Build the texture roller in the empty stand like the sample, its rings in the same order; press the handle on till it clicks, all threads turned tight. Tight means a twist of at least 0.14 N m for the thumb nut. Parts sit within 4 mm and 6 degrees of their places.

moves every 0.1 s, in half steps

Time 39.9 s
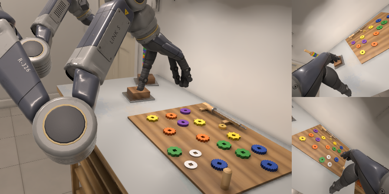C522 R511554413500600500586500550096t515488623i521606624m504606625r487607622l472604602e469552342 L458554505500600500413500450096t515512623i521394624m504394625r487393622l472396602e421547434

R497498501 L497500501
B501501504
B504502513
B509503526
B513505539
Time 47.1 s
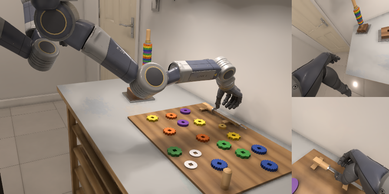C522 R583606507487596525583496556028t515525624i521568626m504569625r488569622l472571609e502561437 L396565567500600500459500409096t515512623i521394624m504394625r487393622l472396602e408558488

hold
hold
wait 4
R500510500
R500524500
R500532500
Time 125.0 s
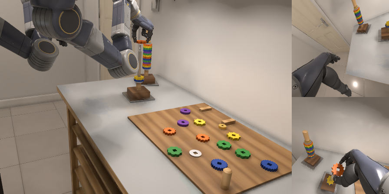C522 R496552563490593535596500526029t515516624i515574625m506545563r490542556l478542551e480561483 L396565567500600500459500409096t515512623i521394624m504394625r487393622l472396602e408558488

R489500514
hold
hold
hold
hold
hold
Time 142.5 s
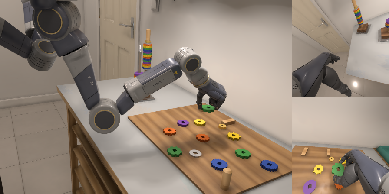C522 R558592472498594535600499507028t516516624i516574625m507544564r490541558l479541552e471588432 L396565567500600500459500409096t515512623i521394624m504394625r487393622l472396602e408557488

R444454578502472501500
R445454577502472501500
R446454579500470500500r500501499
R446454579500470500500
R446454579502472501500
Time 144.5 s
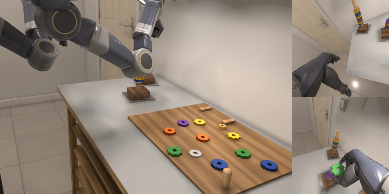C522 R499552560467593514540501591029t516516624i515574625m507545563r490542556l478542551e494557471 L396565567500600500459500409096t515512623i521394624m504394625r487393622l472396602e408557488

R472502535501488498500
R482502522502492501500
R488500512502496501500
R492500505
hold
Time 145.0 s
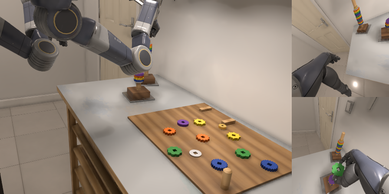C522 R495552564466593513535500594029t516516624i515574625m507545563r490542556l478542551e492555475 L396565567500600500459500409096t515512623i521394624m504394625r487393622l472396602e408558488

hold
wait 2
R497512498501496498500
R497526498501494498500
R497538498
R497546498
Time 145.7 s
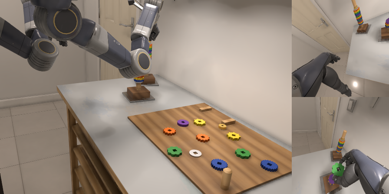C522 R495558564467593512533499594029t516516624i515574625m507545563r490542556l478542551e491559474 L396565567500600500459500409096t515512623i521394624m504394625r487393622l472396602e408558488

R497548498
R497546498
R498558499
R498570499
R498572499
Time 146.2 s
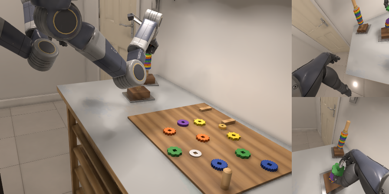C522 R495574564466593512533499594029t516516624i515574625m507545563r490542556l478542551e486568469 L396565567500600500459500409096t515512623i521394624m504394625r487393622l472396602e408558488

R499564497
R498550496
R497538498t501511499i502489498r500501500e497510489
R498524499t500504500i500496500e501504494
R498512499t500499500i500501500r500499500
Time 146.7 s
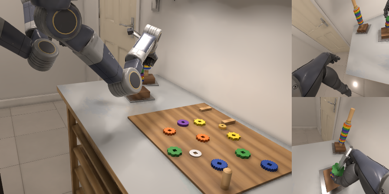C522 R495588564467593512533499594029t516515624i515574625m507545563r490543556l478542551e484573465 L396565567500600500459500409096t515512623i521394624m504394625r487393622l472396602e408558488

R496504500t500498500i500502500r500499500
Rt500497500i500503500
R497498498t500496500i500504500
Rt500498500i500505500m500499505r500500503l500499504
Rt499499500m500499506r500499504l500499503
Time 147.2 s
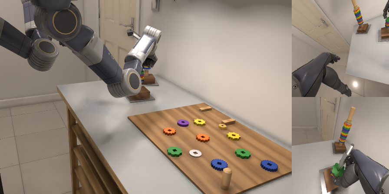C522 R495589564467593512533499594036t516511624i515580626m507545564r490542557l478541552e483573465 L396565567500600500459500409096t515512623i521394624m504394625r487393622l472396602e408558488

R498498499m500500506r500499507l501498505
Rm500500506l500500503
Rt500501500m500499505r500500504l500500503
R501496498t500499500i500502500l500500502
R519494492m500500502r500500502
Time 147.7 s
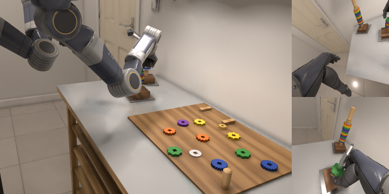C522 R496588564467593512533499594036t515511624i515582625m507543573r490541565l478540557e483573465 L396565567500600500459500409096t515512623i521394624m504394625r487393622l472396602e408558488

R539492481l500500501
R561492464500504500500l500500501
R575492449500510500500
R566500428500520500500
R550510409500528500500l501499501
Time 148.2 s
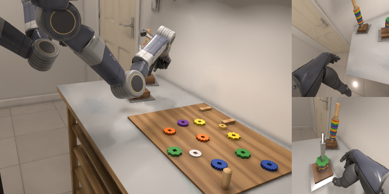C522 R512587553468593515541499591038t515510624i515583625m507544574r490540566l478540559e486574459 L396565567500600500459500409096t515512623i521394624m504394625r487393622l472396602e408558488

R539514400500534500500
R535514399498536499500
R533516398498536499500
R533518398500536500500
R533518398500536500500
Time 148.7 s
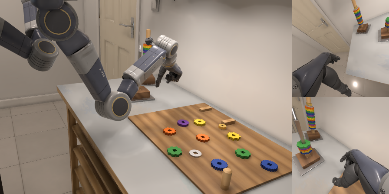C522 R523592525475593526569499572038t515510624i515583625m507544574r490540566l479539560e474586443 L396565567500600500459500409096t515512623i521394624m504394625r487393622l472396602e408558488

R532518400497536501500e458524461
R532518400497536501500
R535516399500536500500
R535516399500536500500
R532518400497536501500
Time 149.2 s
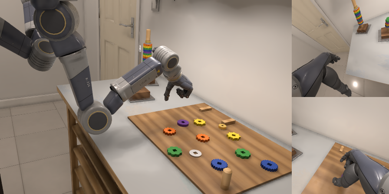C522 R533597497485593533590499543038t515510624i515583625m507544574r490540566l479539560e461592435 L396565567500600500459500409096t515512623i521394624m504394625r487393622l472396602e408558488

R532518400498536499500
R532516400500536500500
R532516400500536500500
R535516399498538499500
R534516401498538499500
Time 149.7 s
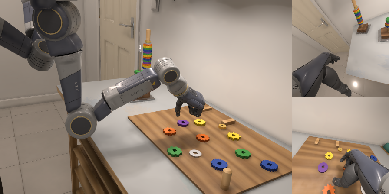C522 R544602469497593536600500509038t515510624i515583625m507544574r490540566l479539560e453594433 L396565567500600500459500409096t515512623i521394624m504394625r487393622l472396602e408558488

R531518402500536500500
R532518400500536500500
R534516401500536500500
R534514401500536500500
R531516405498536499500
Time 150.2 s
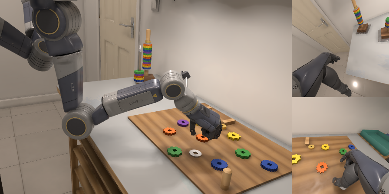C522 R554608441509593535597500474038t515510624i515583625m507544574r490540566l479539560e453594432 L396565567500600500459500409096t515512623i521394624m504394625r487393622l472396602e408558488

R528514414498532499500
R523510427500526500500e514496488
R518508443500522500500
R514506457498516499500
R508504472498510499500
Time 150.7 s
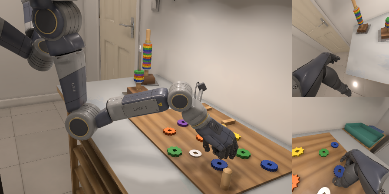C522 R560611423517593531588500452038t515510624i515583625m507544574r490540566l479539560e456593430 L396565567500600500459500409096t515512623i521394624m504394625r487393622l472396602e408558488

R503502483500506500500
R500500493500504500500
hold
hold
hold
R498498499
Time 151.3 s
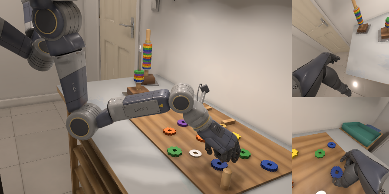C522 R561612421518593531586500449038t515510624i515583625m507544574r490540566l479539560e457593430 L396565567500600500459500409096t515512623i521394624m504394625r487393622l472396602e408558488

hold
hold
R497510498
R494524499i500499500
R494530499t500505500i500495500m500500499r500500499l500500499
R498526499t500503500i500497500m499500500r500499500l500501500
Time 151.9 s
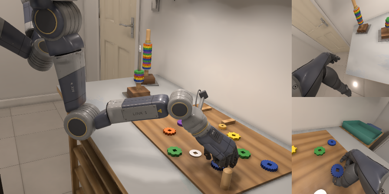C522 R561617420518593531586500449035t515512625i515581625m506544574r490540566l479539559e455593430 L396565567500600500459500409096t515512623i521394624m504394625r487393622l472396602e408558488

R498516499t500504500i500495500r500500501l500500501
R498508499t500504500i500496500m500500501r500500501l500500501
R498504499
Rt500504500i500496500m501500500r500500499l500500499
Rt500510499i501491499m500500497r500500497l500500497
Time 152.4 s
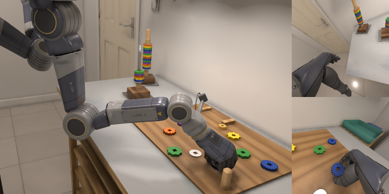C522 R561619420518593531586500449030t515514625i515576626m507544574r490540566l479539559e455593431 L396565567500600500459500409096t515512623i521394624m504394625r487393622l472396602e408558488

Rt501516497i502486497l501500497
Rm500500497r500500497
R498498499t501518497i501488497m500500497r500500497l501501497
R498480499t501517498i501488498m500500497r500500497
R498458503m500500497r500500497l500500498
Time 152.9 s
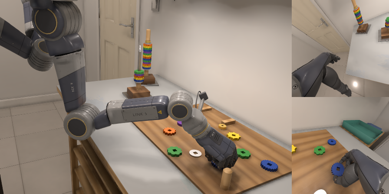C522 R561616421518593531586500449028t516517624i515575625m506544569r490540561l479540555e455593431 L396565567500600500459500409096t515512623i521394624m504394625r487393622l472396602e408558488

R491434515501498498500i501486498m500500497r500500497l500500498
R483418529501494498500
R474426552500490500500m500500497r500501497l500501498
R466442573500488500500
R460454583500486500500i502485497m500500497l500501498
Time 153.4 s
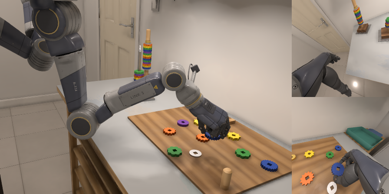C522 R554598434516593532590499456027t516517624i515575625m506544565r491541557l479541552e457593431 L396565567500600500459500409096t515512623i521394624m504394625r487393622l472396602e408558488

R459458585502486501500m500501498r499501499
R459460585502486501500
R459460585500486500500
R458460586500484500500t500515498r500502499l500501500e511498502
R459460587502484501500e518496501
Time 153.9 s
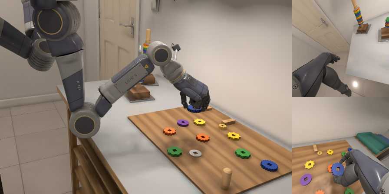C522 R544588457512593534595500468028t516517624i515575625m506545563r490542556l478542551e456593433 L396565567500600500459500409096t515512623i521394624m504394625r487393622l472396602e408558488

R460462586502486501500e524494507
R459462585500486500500
R459460585500486500500
R459460585500486500500
R458460586500484500500
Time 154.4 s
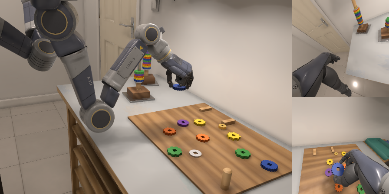C522 R533578481507593535598500480028t515517624i515574625m506545563r490543556l478542551e464591437 L396565567500600500459500409096t515512623i521394624m504394625r487393622l472396602e408558488

R458460586502484501500
R459460585502486501500
R459460585500486500500
R459460587500486500500e546468544
R459460587500486500500
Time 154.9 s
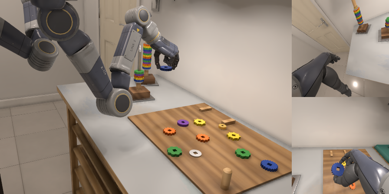C522 R522567505502593536600500494028t515517624i515574625m506545563r490543556l478542551e477584448 L396565567500600500459500409096t515512623i521394624m504394625r487393622l472396602e408558488

R459460585502486501500
R457460584502486501500
R459460585500484500500
R458462586500484500500
R458464586502486501500
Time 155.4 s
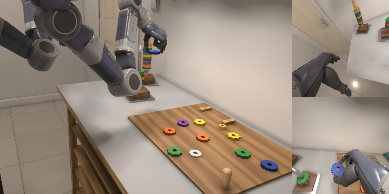C522 R510556532496594535600501509028t515517624i515574625m506545563r490543556l478542551e483573465 L396565567500600500459500409096t515512623i521394624m504394625r487393622l472396602e408558488

R458468586503486499500e506458557
R457476588501486498500t502515497
R458484586501486498500
R462492575502488501500
R467498562502490501500
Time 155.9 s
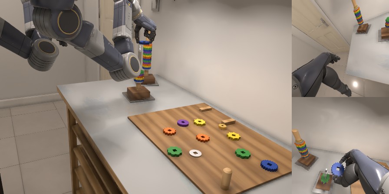C522 R499552556492593535598501522028t516517624i515575625m506545563r490543556l478542551e482563480 L396565567500600500459500409096t515512623i521394624m504394625r487393622l472396602e408558488

R475500550501492498500
R480502537501494498500
R487502522502496501500
R490500513
hold
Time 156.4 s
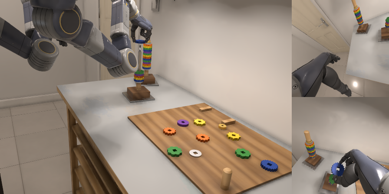C522 R495552564490593535597501526028t516517624i515575625m506545563r490543556l478542551e480561484 L396565567500600500459500409096t515512623i521394624m504394625r487393622l472396602e408558488

R498498499501498498500
hold
R499498497500500500500
hold
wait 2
R497514498500502500500
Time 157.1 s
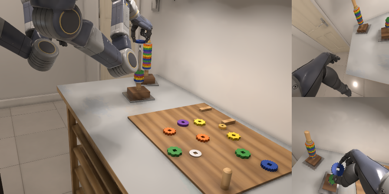C522 R495552564490593535596500526028t516517624i515575625m506545563r490543556l478542551e480561484 L396565567500600500459500409096t515512623i521394624m504394625r487393622l472396602e408558488

R496530495
R498540496501502498500
R499544497e497526477
R497546498500500500500
R497544498
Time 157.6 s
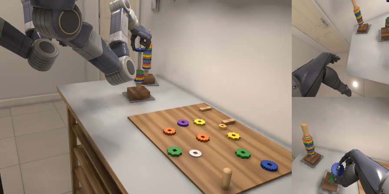C522 R495563563491593535597500525028t516517624i515575625m506545563r490543556l478542551e478567479 L396565567500600500459500409096t515512623i521394624m504394625r487393622l472396602e408558488

R498552499
R498564499
R498566499
R498558499
R499546497
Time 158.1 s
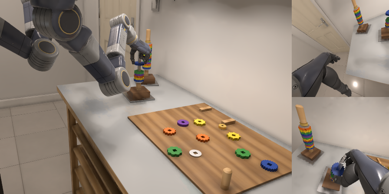C522 R495580564491593535597500525028t516517624i515575625m506545563r490543556l478542551e474576472 L396565567500600500459500409096t515512623i521394624m504394625r487393622l472396602e408558488

R497534498t500511499i501489498
R497522498t500504500i500496500
R498512499t500499500i500501500
Rt500498500i500502500
R498500499t500497500i500503500
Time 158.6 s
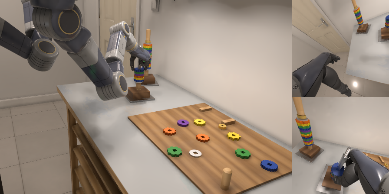C522 R495586563491593535597500525031t516515624i515577625m506545563r490543556l478542551e472578470 L396565567500600500459500409096t515512623i521394624m504394625r487393622l472396602e408558488

Rt500496500i500504500
Rt500497500i500504500m500499505r500498504l501498503
Ri500503500m500498507r500499504l500499503
Rt499500500m500499507r500498507l500499504
Rm500500506r500499504l500499502
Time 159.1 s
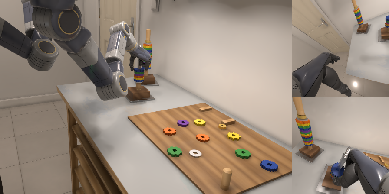C522 R495586563491593535597500525036t516511624i515581626m506543569r490542559l478541554e472578470 L396565567500600500459500409096t515512623i521394624m504394625r487393622l472396602e408558488

Rr500500503l501498504
R499496495t500498500i500502500r500500502l501499504
R502494478m500500501r500500502l501499503
R510492457i500502500r500500502l500500502e506512471
R519494430r500500502
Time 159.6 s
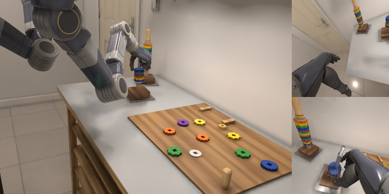C522 R496585559491593535597500525038t515510624i515583626m506543574r490541565l479539559e473580467 L396565567500600500459500409096t515512623i521394624m504394625r487393622l472396602e408558488

R524496409500498500500
R528508403500494500500
R533520403500490500500
R531528405500488500500
R533532406498488499500
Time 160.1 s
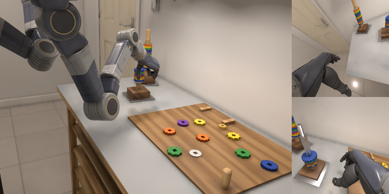C522 R505589533489593535595500531039t515510624i515584626m506543574r490541566l479539560e465590447 L396565567500600500459500409096t515512623i521394624m504394625r487393622l472396602e408558488

R533534406498488499500
R533532406500488500500
R533532406500488500500
R534532404498488499500
R534534404498488499500
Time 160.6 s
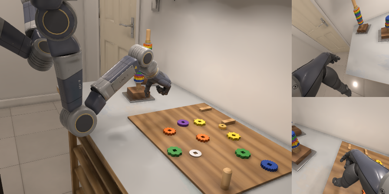C522 R514599506485593533591500542039t515510624i515584626m506543574r490541566l479539560e449594435 L396565567500600500459500409096t515512623i521394624m504394625r487393622l472396602e408558488

R533534406498488499500
R530534406498488499500
R531532409500488500500
R528528419500490500500
R523522430498490499500
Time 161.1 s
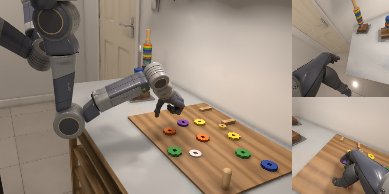C522 R523608481481593532586500552039t515510624i515584626m506543574r490541566l479539560e444595434 L396565567500600500459500409096t515512623i521394624m504394625r487393622l472396602e408558488

R518518446498492499500
R513512459
R508508472498498499500
R503504483
R500500493500498500500
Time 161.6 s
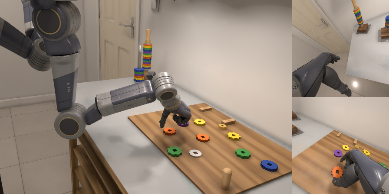C522 R527612471480593530583500555039t515510624i515584626m506543574r490541566l479539560e446595434 L396565567500600500459500409096t515512623i521394624m504394625r487393622l472396602e408558488

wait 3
R498498499
hold
hold
R500512500
R502526501499500502500t500501500i500499500
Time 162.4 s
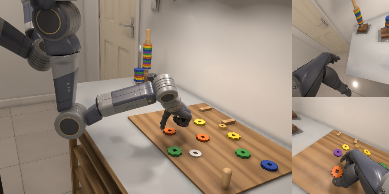C522 R527613471480593530583500556039t515510624i515584626m506543574r490541566l479539560e446595434 L396565567500600500459500409096t515512623i521394624m504394625r487393622l472396602e408558488

R500530500t500505500i500495500r500500499l500500499
R498526499t500503500i500497500r500499500l501500500
R497518498t500504500i500495500
R498508499t500504500i500496500
hold
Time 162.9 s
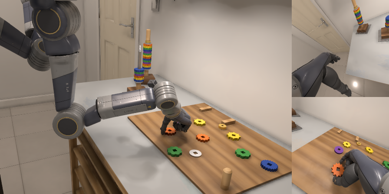C522 R528619471479593530583500556033t515513625i515580626m506543574r490540566l479539560e445595434 L396565567500600500459500409096t515512623i521394624m504394625r487393622l472396602e408558488

Rt500499500i500499500
Rt500505499i501494499r500500499l500500499
Rt500511499i501488499m500500497r500500497l500500498
R497500498t500516498i501485498l500500497
R496480500t500515498i501487498m500500497r500500497
R496456502t500515498i501485497m500500497r500500497l501500497
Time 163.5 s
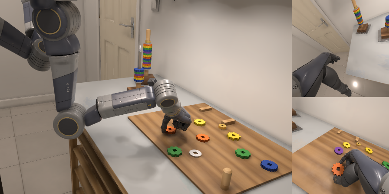C522 R527616471479593529583501556027t515517624i515575625m506543570r490540563l479539557e445595434 L396565567500600500459500409096t515512623i521394624m504394625r487393622l472396602e408558488

R495430513501502498500t501514498m500500497r500500497
R488414528500504500500m500500497r500500497l501501498e528496491
R479414550500506500500t501515498m500500497r500500497l500500498
R474424566500508500500
R470432578500508500500m500500497r500501498l500500498
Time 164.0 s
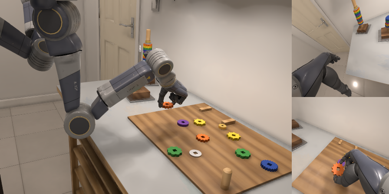C522 R524597481481593530585500552027t515517624i515575625m506543566r491539559l479539553e452594433 L396565567500600500459500409096t515512623i521394624m504394625r487393622l472396602e408558488

R468436581500508500500
R467438583502510501500
R467438583502510501500m500501499r499501499l500501499
R470436582502510501500
R470436582502510501500
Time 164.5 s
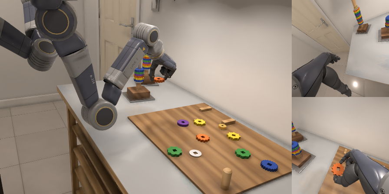C522 R515577507484593532590501543028t515517624i515575625m506544563r490541557l479540551e466590439 L396565567500600500459500409096t515512623i521394624m504394625r487393622l472396602e408558488

R468438581500508500500m500501499r500501499l500501499
R468438581500508500500
R468438581503510499500e559452565
R467438583503510499500r500502499
R467440583500510500500
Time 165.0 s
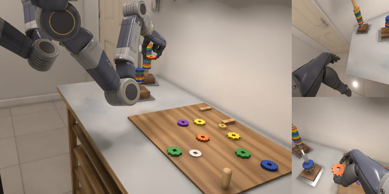C522 R508562528487593534593500535028t515517624i515575625m506545562r490542556l478541551e482578456 L396565567500600500459500409096t515512623i521394624m504394625r487393622l472396602e408558488

R466446584500510500500
R465456589500510500500
R464468591500510500500
R467480583503508499500
R471492571503506499500
